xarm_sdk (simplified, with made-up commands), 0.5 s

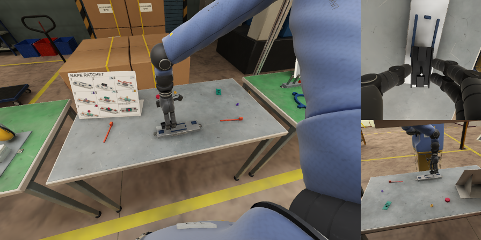R 642 -66 84, -3 0 -100, -99 -11 3, 35, tips 0 -29 177, 15 29 178, -15 29 178. Base. Camera 135 -21 620, 68 -15 -72, -22 -98 0
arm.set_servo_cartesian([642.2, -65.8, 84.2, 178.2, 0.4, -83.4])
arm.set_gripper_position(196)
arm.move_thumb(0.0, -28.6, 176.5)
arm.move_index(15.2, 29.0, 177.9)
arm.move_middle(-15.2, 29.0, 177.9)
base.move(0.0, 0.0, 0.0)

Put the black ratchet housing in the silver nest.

arm.set_servo_cartesian([641.4, -122.9, 61.6, 177.8, 0.0, -90.1])
arm.set_gripper_position(112)
arm.move_thumb(0.0, -19.2, 174.0)
arm.move_index(15.2, 21.1, 175.9)
arm.move_middle(-15.2, 21.1, 175.9)
base.move(0.0, -0.1, 0.0)
